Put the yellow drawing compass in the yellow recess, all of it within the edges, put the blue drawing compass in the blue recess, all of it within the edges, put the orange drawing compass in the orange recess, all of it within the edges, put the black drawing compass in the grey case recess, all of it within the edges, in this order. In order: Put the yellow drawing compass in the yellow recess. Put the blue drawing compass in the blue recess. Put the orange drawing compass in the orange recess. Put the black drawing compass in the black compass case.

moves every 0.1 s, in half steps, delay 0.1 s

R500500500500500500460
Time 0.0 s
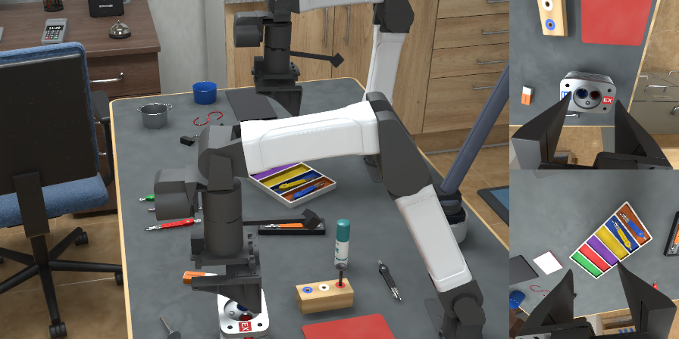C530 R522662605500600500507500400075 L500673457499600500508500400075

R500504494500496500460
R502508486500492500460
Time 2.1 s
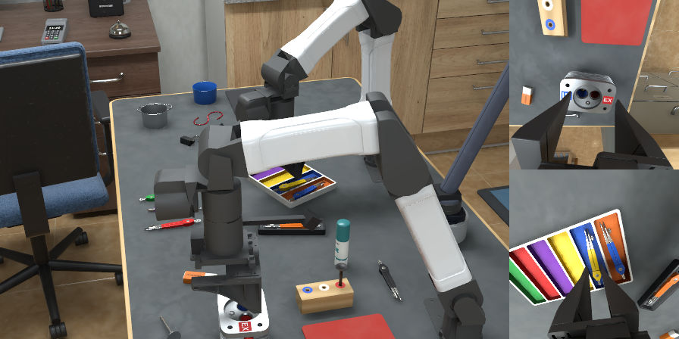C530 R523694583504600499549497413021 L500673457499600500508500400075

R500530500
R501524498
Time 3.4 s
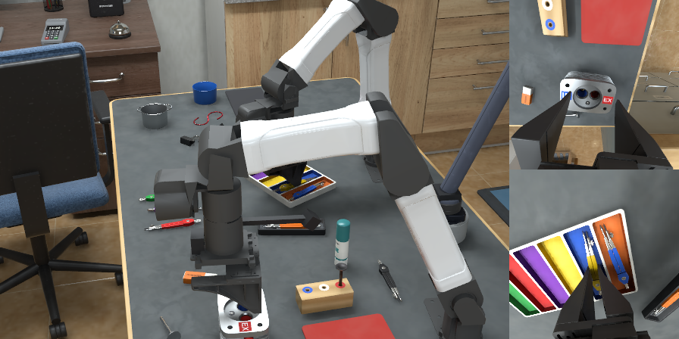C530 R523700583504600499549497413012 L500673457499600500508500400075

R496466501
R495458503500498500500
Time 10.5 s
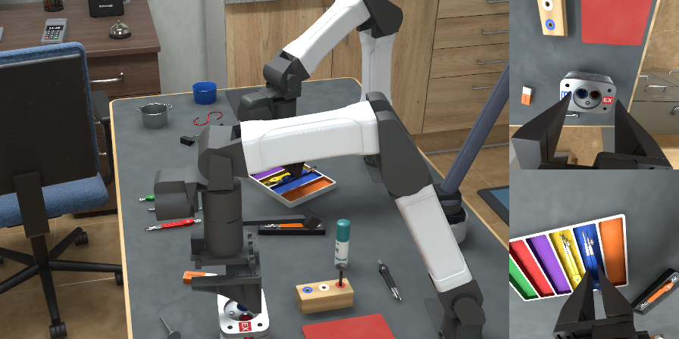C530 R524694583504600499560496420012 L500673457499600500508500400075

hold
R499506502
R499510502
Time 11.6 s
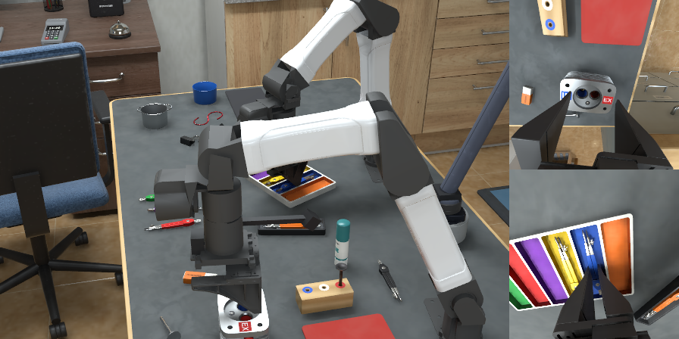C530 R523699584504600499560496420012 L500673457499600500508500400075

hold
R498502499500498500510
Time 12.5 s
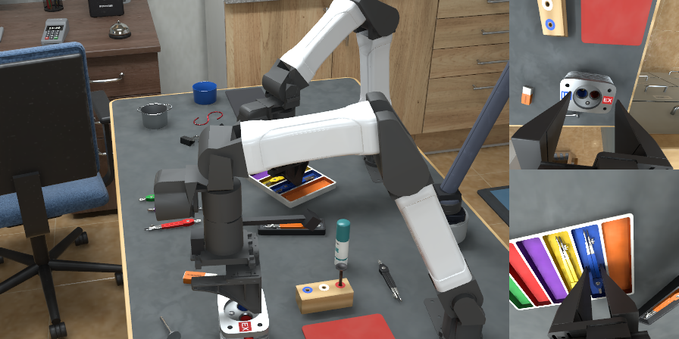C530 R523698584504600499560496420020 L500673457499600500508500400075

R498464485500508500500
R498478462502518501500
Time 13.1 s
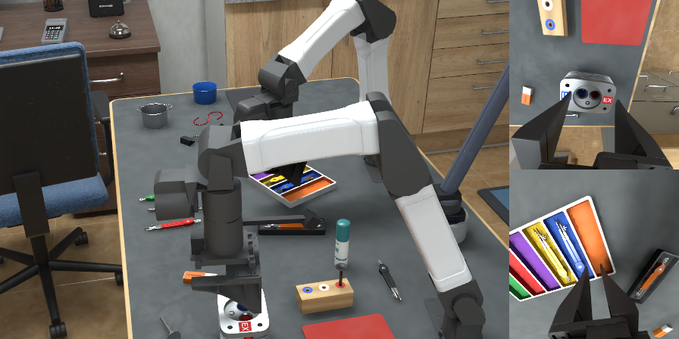C530 R522692572504600499543497410020 L500673457499600500508500400075

R492500409502544499500
R492500410502544499500
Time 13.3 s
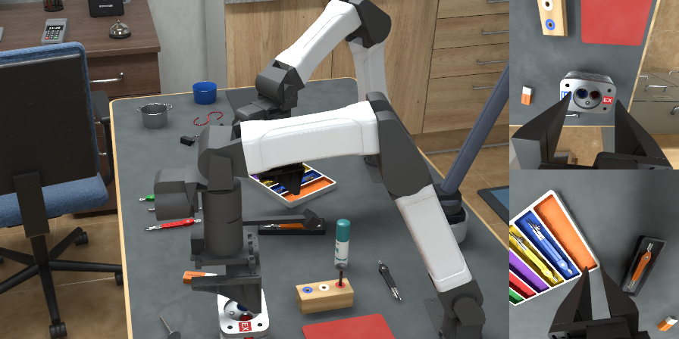C530 R521692565504600499534498406020 L500673457499600500508500400075

R493502413502542499500
R494508417502540499500
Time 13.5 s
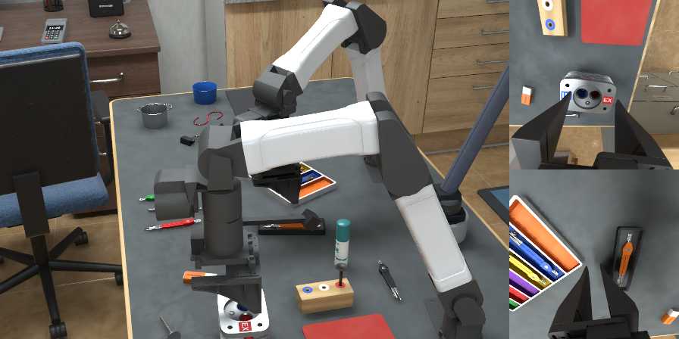C530 R520692555504600499517498401020 L500673457499600500508500400075

R496512432502532499500
R498512454502522501500
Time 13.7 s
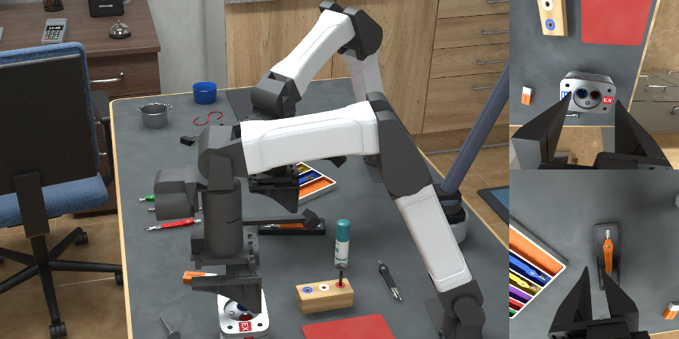C530 R520693547504600499504499400020 L500673457499600500508500400075

R501508473502512501500
hold
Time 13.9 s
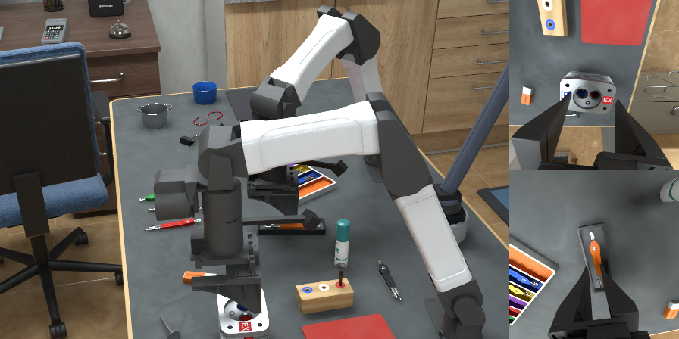C530 R520694544504600499499500400020 L500673457499600500508500400075

hold
hold
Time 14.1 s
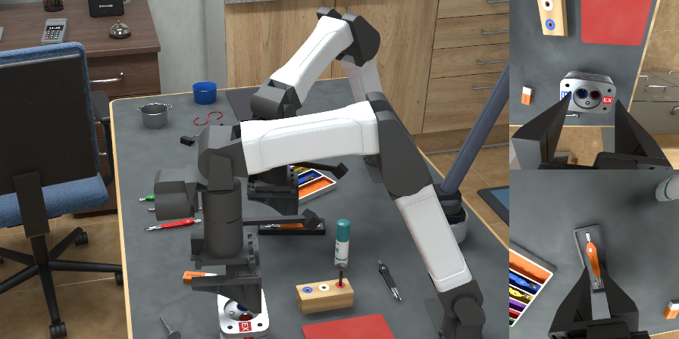C530 R520694543504600500497500400020 L500673457499600500508500400075

R498504501
R496508501
R498512499502500501500
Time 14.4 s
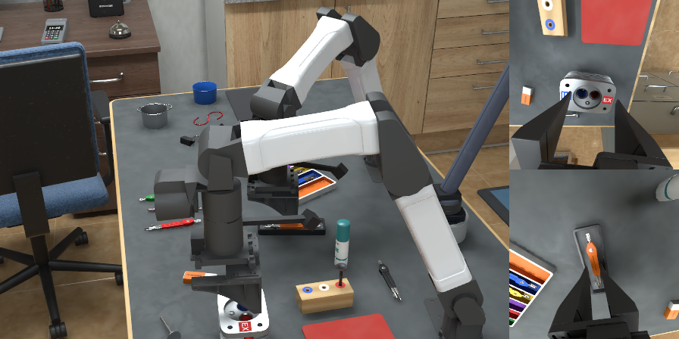C530 R520694543504600500497500400020 L500673457499600500508500400075

R498518499
R498522501
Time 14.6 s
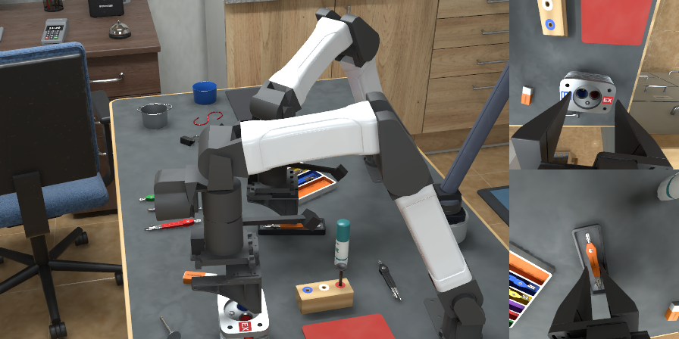C530 R520696543504600500497500400020 L500673457499600500508500400075

R498522499
R498520499
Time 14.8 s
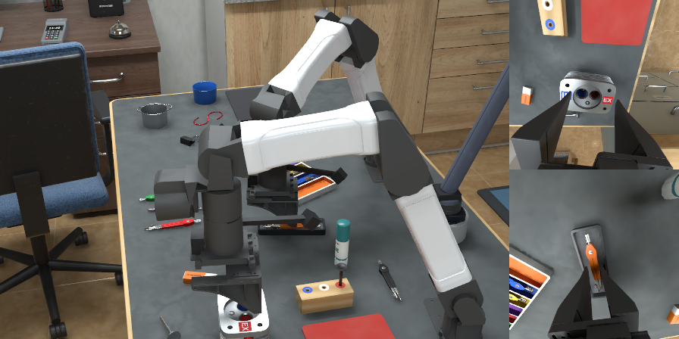C530 R519697543504600500497500400020 L500673457499600500508500400075

R498516499
R500510500
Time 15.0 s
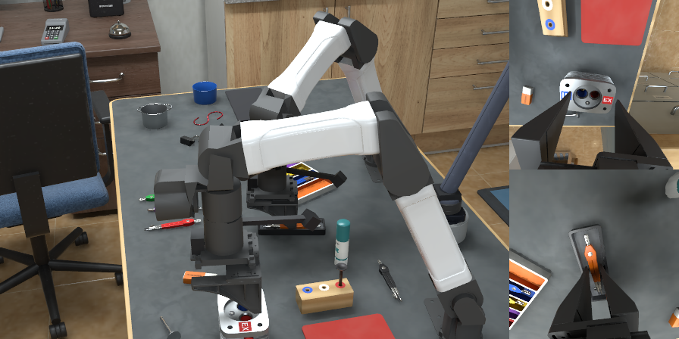C530 R519699542504600500497500400020 L500673457499600500508500400075

hold
R498506501502500501479
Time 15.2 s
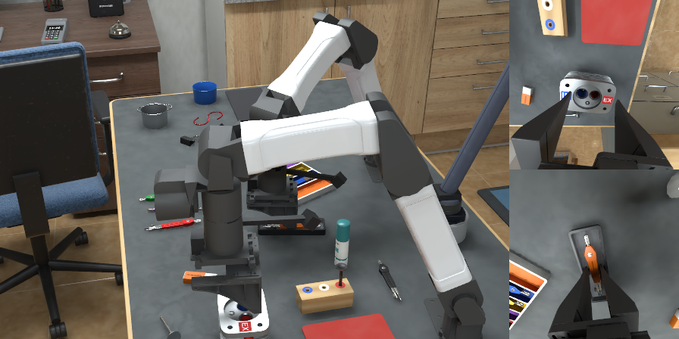C530 R520699542504600500497500400020 L500673457499600500508500400075

hold
hold
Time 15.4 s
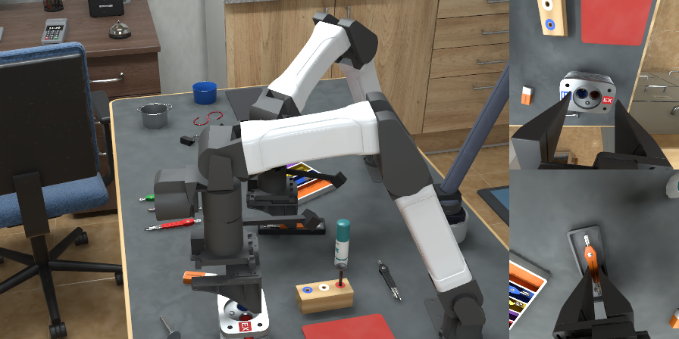C530 R520699542504600500497500400013 L500673457499600500508500400075

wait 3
R498494501
R498482501
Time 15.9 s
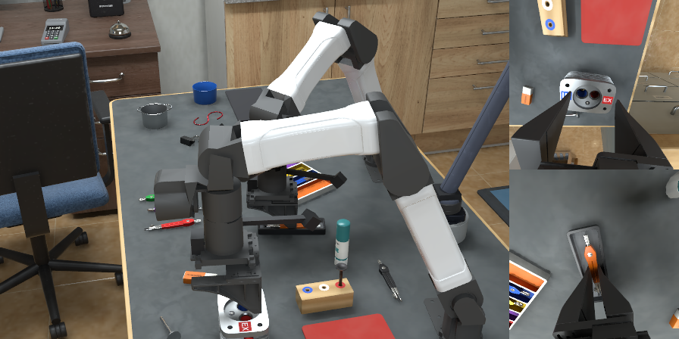C530 R520699542504600500497500400012 L500673457499600500508500400075

R498468501
R498460506500498500500
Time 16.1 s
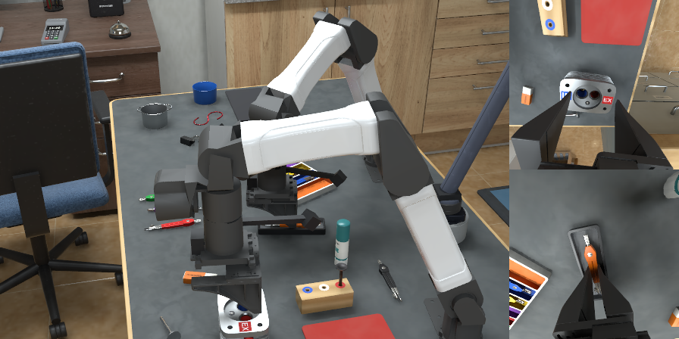C530 R519697542505600501497501400012 L500673457499600500508500400075

R504466524499488502500
R513480543499476502500
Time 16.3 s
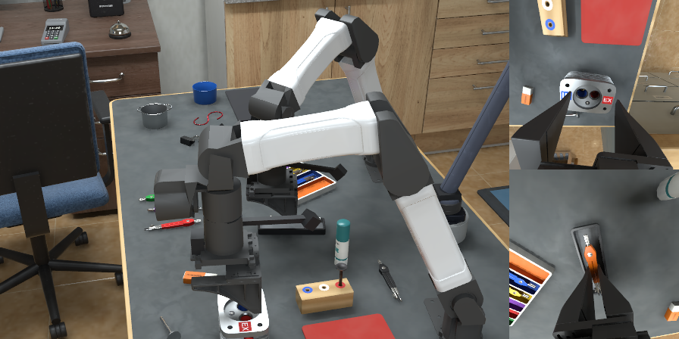C530 R519695543505600501497501400012 L500673457499600500508500400075

R520492562498466499500
R523498573498460499500
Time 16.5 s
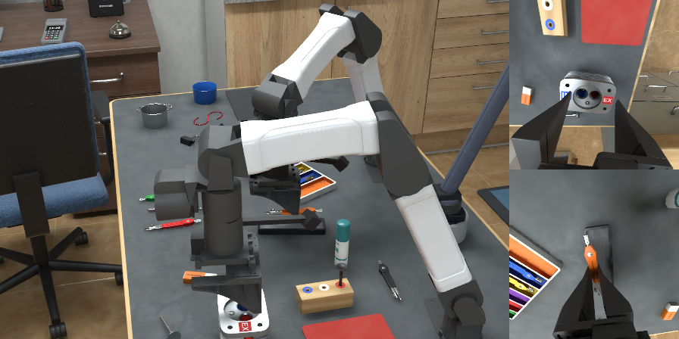C530 R521692547504600501507500400012 L500673457499600500508500400075

R524498577498458499500
R524498577498458501500
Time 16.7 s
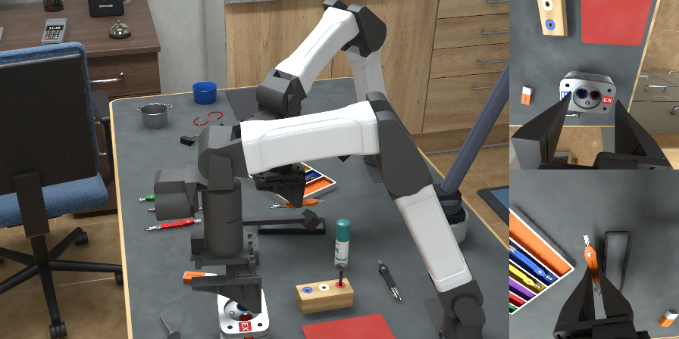C530 R523692554504600501520500402012 L500673457499600500508500400075

R525498580496456501500
R525498580496456499500
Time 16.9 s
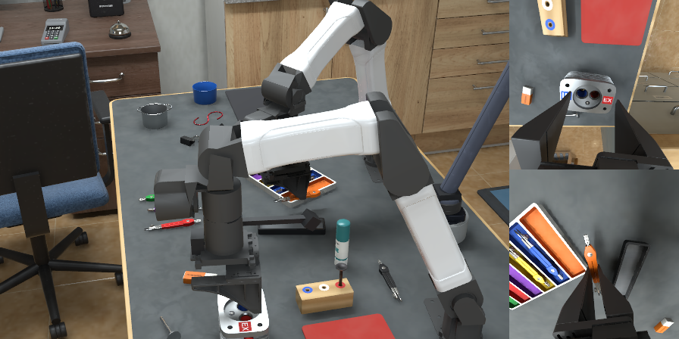C530 R525692560504600501530499405012 L500673457499600500508500400075

R525502574498460499500
R523506567498464499500
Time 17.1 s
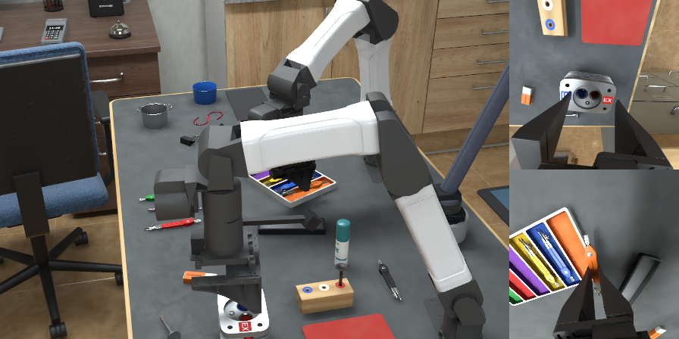C530 R528692569505600500546498411012 L500673457499600500508500400075

R516506546498474501500
R509506527498484501500
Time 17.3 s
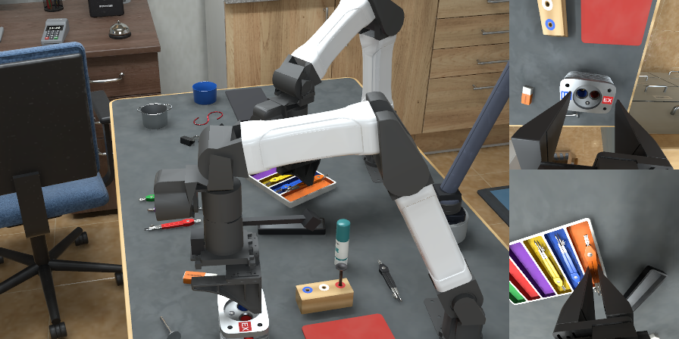C530 R530693575505600500555498417012 L500673457499600500508500400075

R503504511498492499500
hold
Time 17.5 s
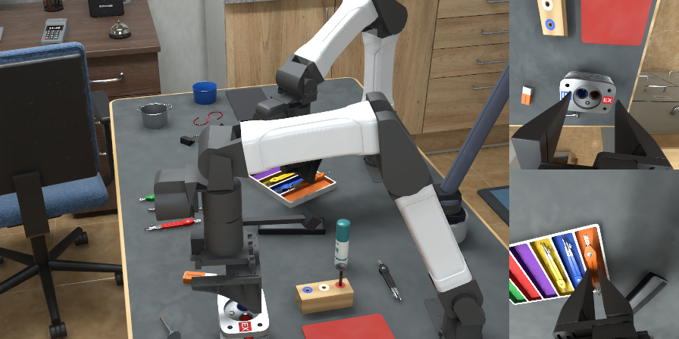C530 R531693577504600500559497419012 L500673457499600500508500400075

hold
R500500500
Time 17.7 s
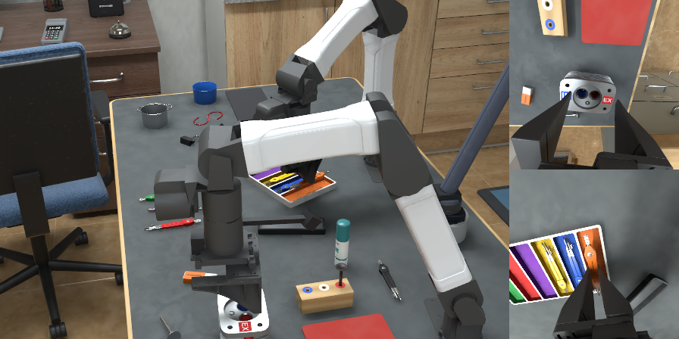C530 R531693578505600500559497420012 L500673457499600500508500400075

hold
R501504498
R499508498501498498500
R499514498
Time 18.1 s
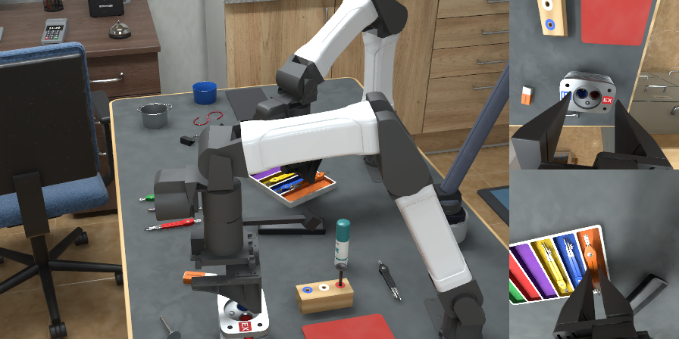C530 R531694577505600500560497420012 L500673457499600500508500400075

R499520498
R500522500
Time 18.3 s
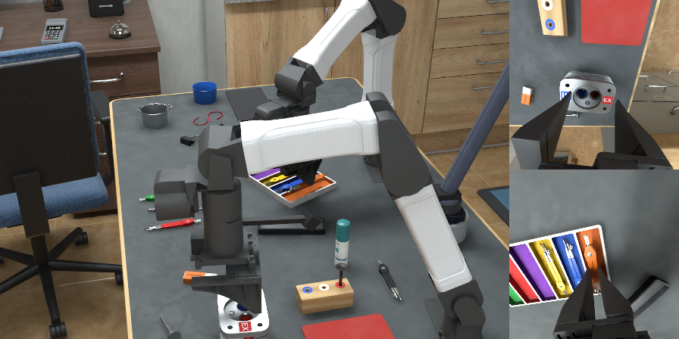C530 R530695577505600500560497420012 L500673457499600500508500400075

R500522500
R501518498
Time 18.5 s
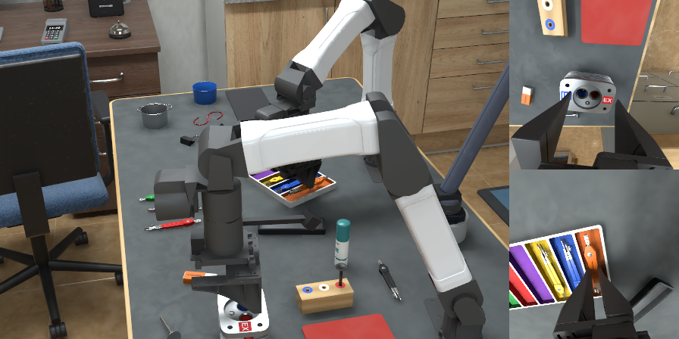C530 R530697577505600500560497420012 L500673457499600500508500400075

R501514498
R501510498
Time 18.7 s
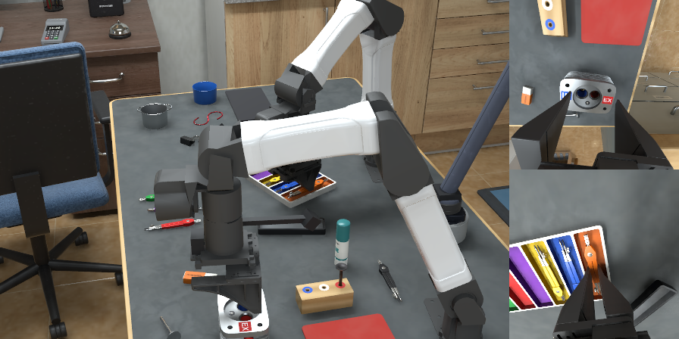C530 R530699577505600500560497420012 L500673457499600500508500400075

hold
R500502500
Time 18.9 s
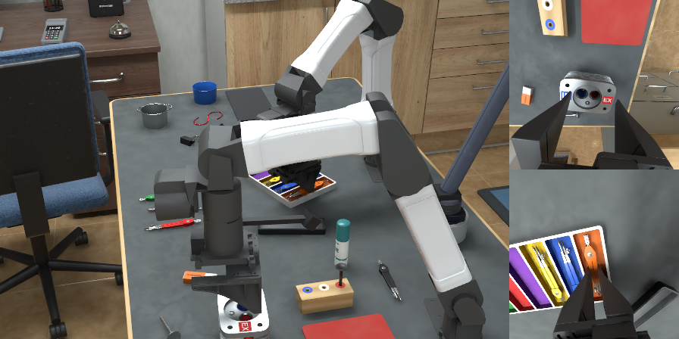C530 R530699577505600500560497420012 L500673457499600500508500400075

hold
R501502498498498499510
R501502498498498499509
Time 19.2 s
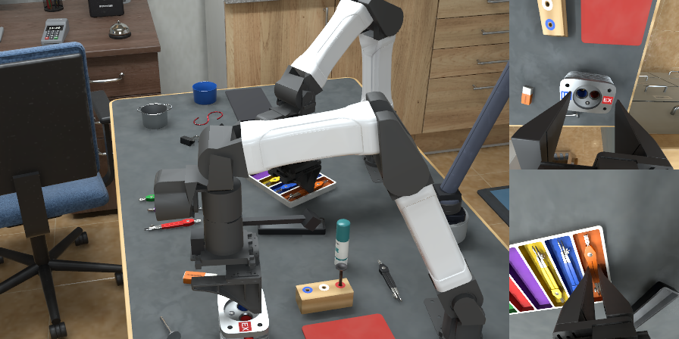C530 R530699577505600500560497420012 L500673457499600500508500400075

R500500500
R500492500500500500500
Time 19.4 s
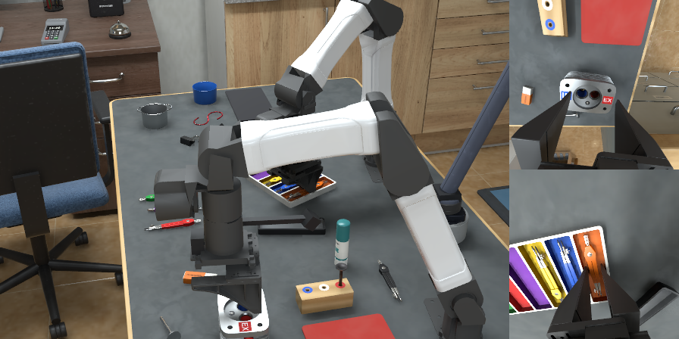C530 R530699577505600500560497420022 L500673457499600500508500400075

R501482498
R502470499
